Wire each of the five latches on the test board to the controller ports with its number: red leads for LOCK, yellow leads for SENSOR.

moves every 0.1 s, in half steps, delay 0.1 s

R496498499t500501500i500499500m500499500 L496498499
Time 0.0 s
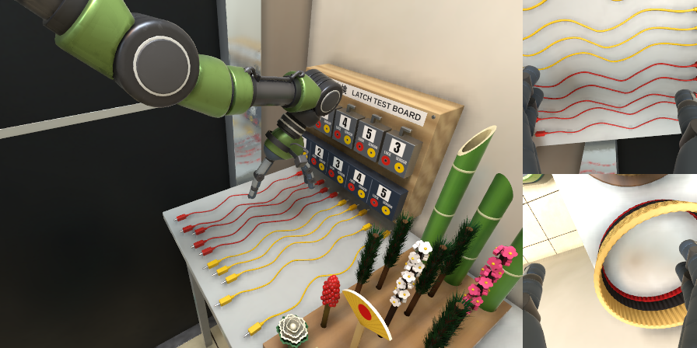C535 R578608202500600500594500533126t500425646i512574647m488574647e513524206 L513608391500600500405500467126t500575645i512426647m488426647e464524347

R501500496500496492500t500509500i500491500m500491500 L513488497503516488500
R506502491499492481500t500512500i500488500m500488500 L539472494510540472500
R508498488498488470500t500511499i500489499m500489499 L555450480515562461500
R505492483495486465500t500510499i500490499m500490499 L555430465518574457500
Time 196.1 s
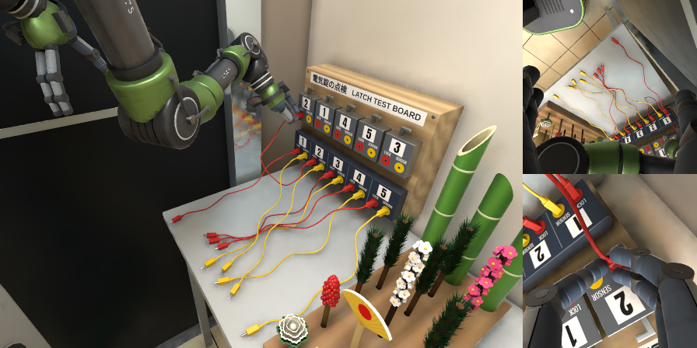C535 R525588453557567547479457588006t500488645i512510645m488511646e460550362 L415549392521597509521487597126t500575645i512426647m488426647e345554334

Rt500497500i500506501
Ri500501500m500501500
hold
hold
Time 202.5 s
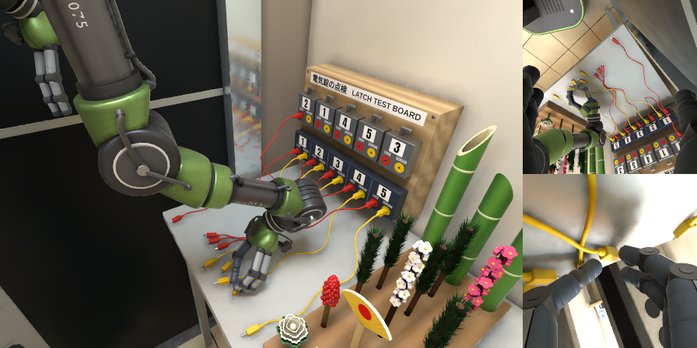C535 R488644350452567443552469420016t500484645i512517646m488517646e457553339 L415549391521597509521486597126t500575645i512426647m488426647e345554334

R499504498t500504500i500495500m500495500
Rt500504500i500495500m500494500
R499500498t500504500i500495500m500495500
Rt500499500i500501500m500494500
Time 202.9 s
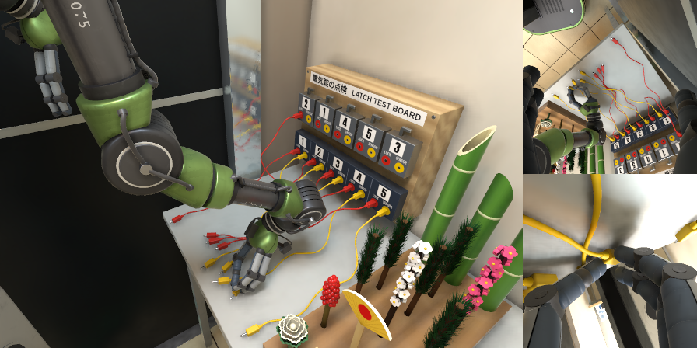C535 R488645350453567443552469420006t500488645i512513647m488510647e458553339 L415549391521597509521486597126t500575645i512426647m488426647e345553334

Rm500494500
Ri500500499m500494500
Rm500494499
Rt500508496i500492497m500493496
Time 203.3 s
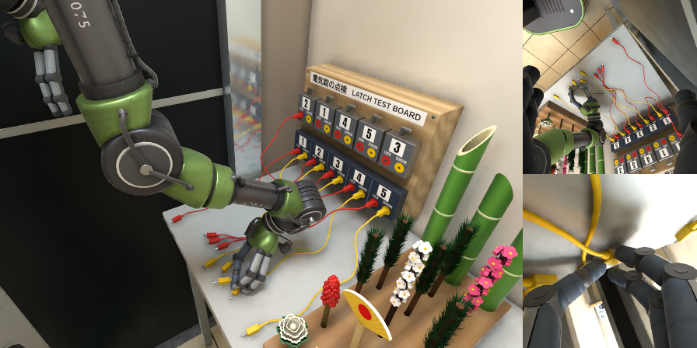C535 R488645350453567443552469420004t500488645i512513647m488504647e458553339 L415549391521597509521486597126t500575645i512426647m488426647e345554334

Rt500522489i500481492m500484491
Rt500530481i500474487m500479486
Rt500523487i500478490m500485491
Rt500515492i500482492m500491495
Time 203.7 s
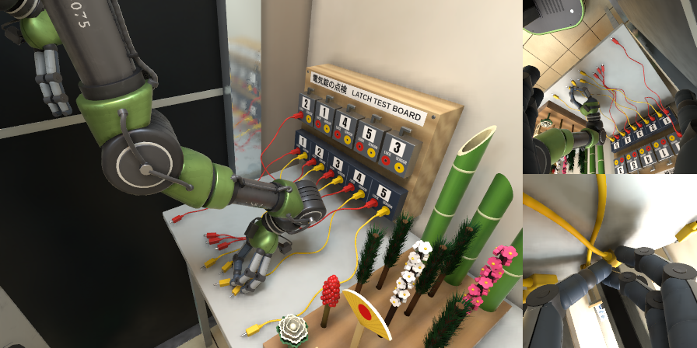C535 R488645350453567443552469420000t500494642i512513647m488497643e458553339 L415549391521597509521486597126t500575645i512426647m488426647e345554334

Rt500511495i500485494m500495497
hold
hold
R499482498
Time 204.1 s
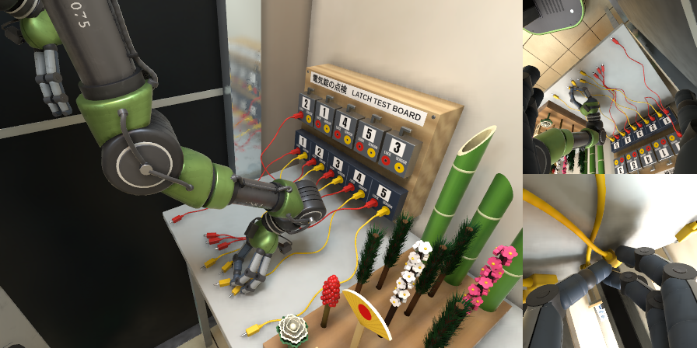C535 R488645350453567443552469420000t500493643i512513647m488498644e458553339 L415549391521597509521486597126t500575645i512426647m488426647e345554334

R502462499504494495500
R511444499509478482500
R521432499517456467500t500513494i500483493m500492496
R536420506525434455500t500517491i500480491m500489494
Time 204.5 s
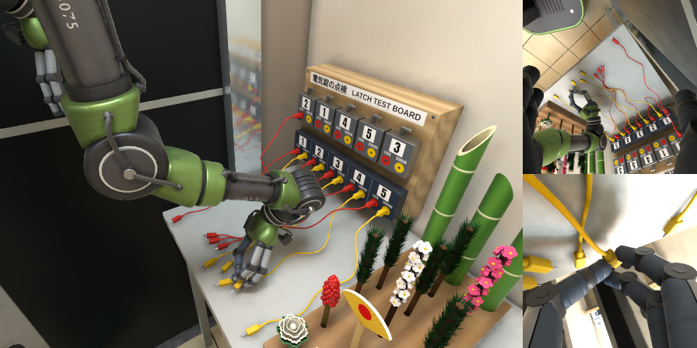C535 R490638350461572442556468423000t500493643i512513647m488498644e453554337 L415549391521597509521487597126t500575645i512426647m488426647e345554334

R545408517528414450500t500520488i500478489m500487492
R553398533526402449500t500523486i500475487m500484490
R554394552521394452500t500525484i500472486m500482489
R553392571516392457500t500527481i500469483m500480487
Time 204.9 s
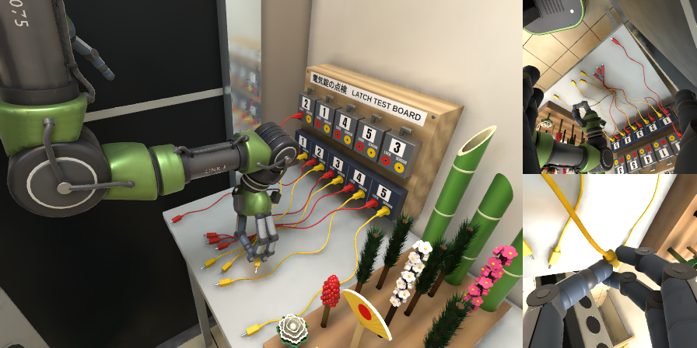C535 R499623354514585449578459452000t500494642i512514647m488497643e437552327 L415549391521597509521486597126t500575645i512426647m488426647e345554334

R547394587512390462500t500527482m500481487
R537398601507392467500
R528404611502394469500t500526482
R517410619498398470500
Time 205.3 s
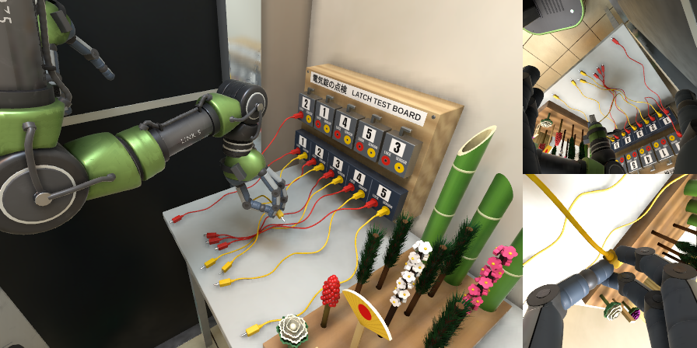C535 R508604371558579481581442503000t500495641i512514647m488496642e433550317 L415549391521597509521486597126t500575645i512426647m488426647e345554334

R509418625495402472500
R501426631491404473500t500522487i500473486m500486491
R496432636485404473500t500517491i500477489m500490494
R489440640476406473500t500512495i500481492m500494497
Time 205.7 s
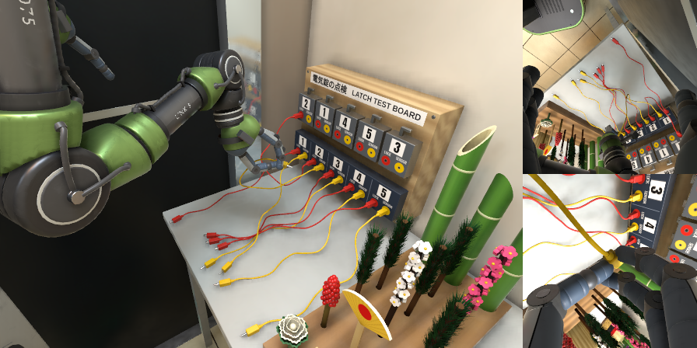C535 R510590394571568518554431548000t500495642i512514647m488496643e439551316 L415549391521597509521486597126t500575645i512426647m488426647e345554334

R486448641470406473500t500509496i500484493m500495497
R488460642462408473500t500510495
R497472634455414473500
R513490611462436479500
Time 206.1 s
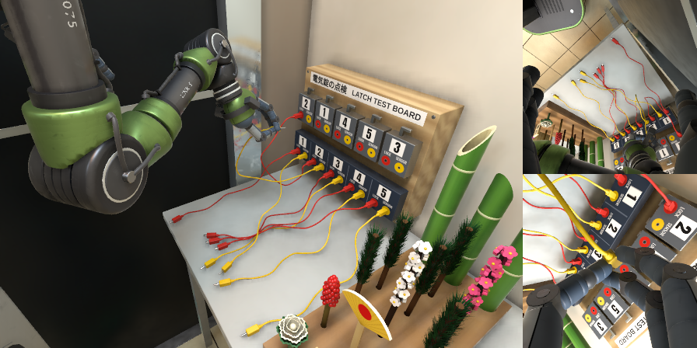C535 R508581420563563545505439579000t500493643i512513647m488497643e447553327 L415549391521597509521486597126t500575645i512426647m488426647e345554334

R529508583473458486500
R545522556485480494500
R552528539t500513494i500482493m500492496
R553532533t500516491i500480490m500490494
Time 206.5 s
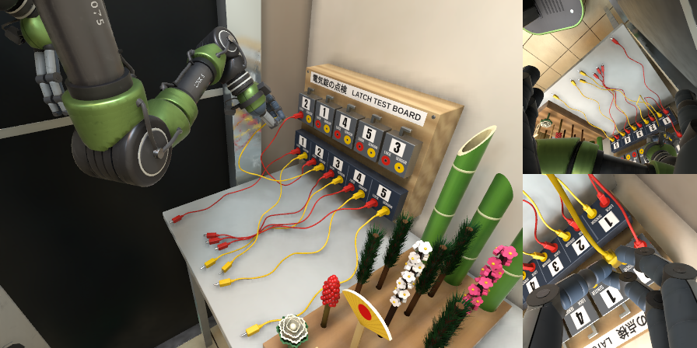C535 R513583435557566549480453586000t500493643i512513647m488497643e452554341 L415549392521597509521486597126t500575645i512426647m488426647e345554334

R550530528t500520489i500477489m500487492
R534520520t500522487i500474487m500485491
R516508509t500525484i500471485m500483489
Rt500520489i500475488m500487492
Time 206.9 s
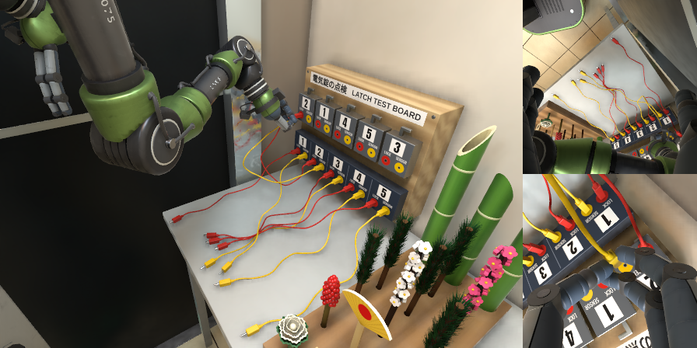C535 R521588440557566549480453586000t500495642i512514647m488496643e455553348 L415549391521597509521486597126t500575645i512426647m488426647e345554333

Rt500514493i500479491m500491495
Rt500509496i500483493m500495498
hold
Rm500494497
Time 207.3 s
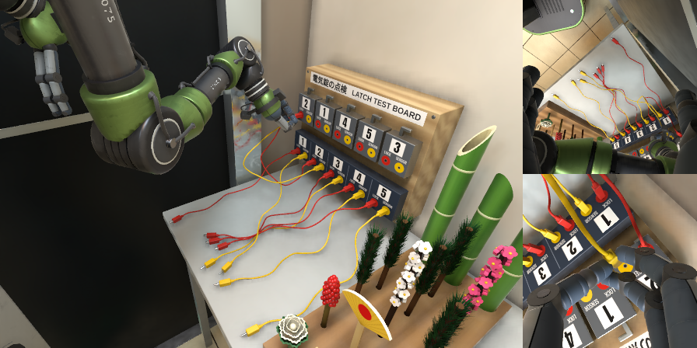C535 R521588440557566549480453586000t500494643i512514647m488497644e455553348 L415549391521597509521486597126t500575645i512426647m488426647e345554334

R501498498500498500500
R512498503499494502500
R525498509496490505500
R531498515496490505500
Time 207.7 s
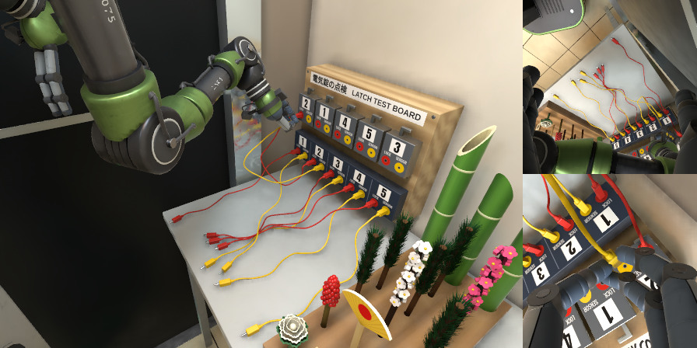C535 R522588441555567550479453586000t500494643i512514647m488497644e455553348 L415549391521597509521486597126t500575645i512426647m488426647e345554334

R531498515496492505500
R524500511
R516498509
R509498505
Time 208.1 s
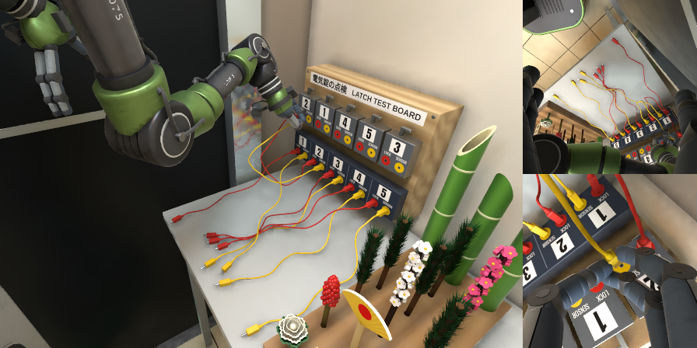C535 R528588444551569551476454586000t500494643i512514647m488497644e458552352 L415549391521597509521486597126t500575645i512426647m488426647e345554334

R505496504
R505496504
R507498504
R511498505
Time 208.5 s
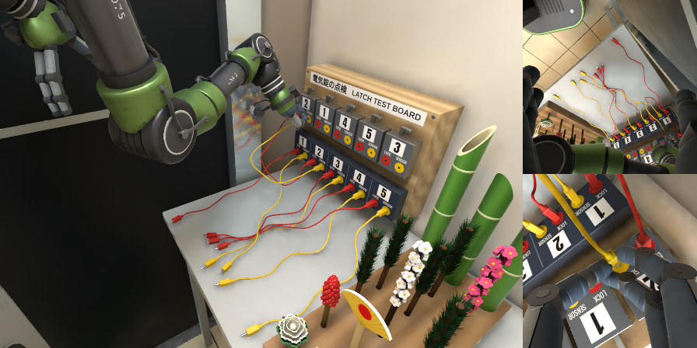C535 R529588445551569551476454586000t500494643i512514647m488497644e459552354 L415549391521597509521486597126t500575645i512426647m488426647e345554334

R516500509
R525500515
R534500520t500515492i500480491m500491494
R529500516t500518490i500478490m500488493
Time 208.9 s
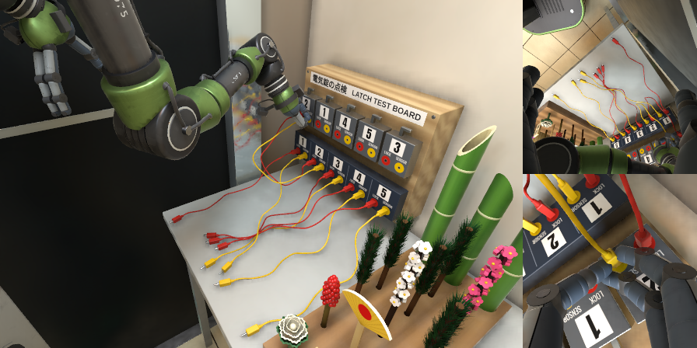C535 R532588447551569551476454586000t500493643i512513647m488497644e460551356 L415549391521597509521486597126t500575645i512426647m488426647e345554334

Rt500521487i500475487m500486491
Rt500524485i500473486m500485491
Rt500526482i500470484m500483489
Rt500527482i500469483m500483489
